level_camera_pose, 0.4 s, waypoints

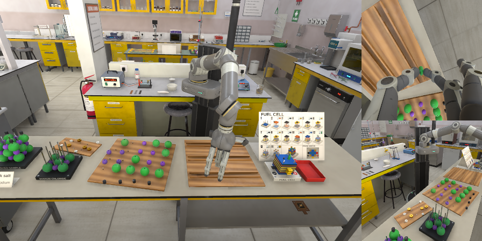R 201 617 712, 0 100 0, -44 0 -90, 7, tips 0 -18 175, 30 94 176, 0 13 177, -30 94 176. Base. Camera 775, 2 49 87, 100 -3 0
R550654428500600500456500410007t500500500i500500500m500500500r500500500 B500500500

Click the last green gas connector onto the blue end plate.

R550654428500600500456500410000t500509497i500501500m500487495 B500500626
